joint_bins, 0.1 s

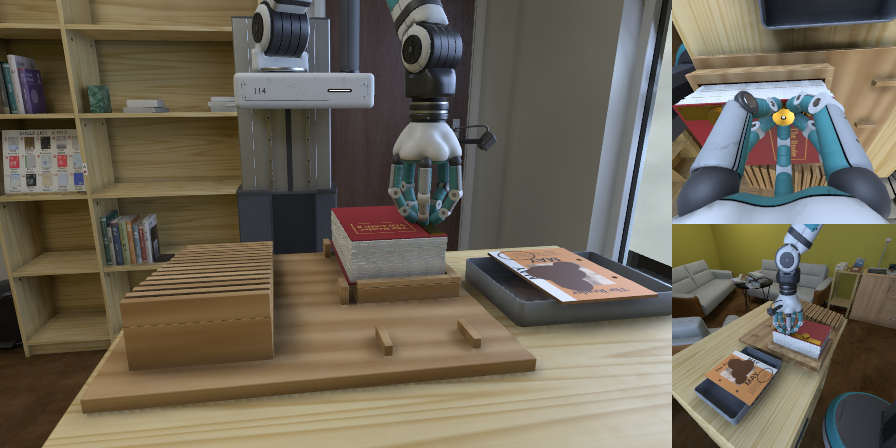R joints -25 46 102 0 33 80, 542 229 130, 0 0 -100, 58 -82 0, 18, tips 0 -18 146, 17 -5 146, 10 13 146, -10 13 146, -17 -5 146. Torso joints 866. Base. Camera 1215 17 303, -96 10 -26, 10 99 -1

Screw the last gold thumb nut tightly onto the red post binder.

128 128 129 127 126 140 6 128 128 128 128 128 128 128 128 128 128 128 128 128 128 128 128 128 128 128
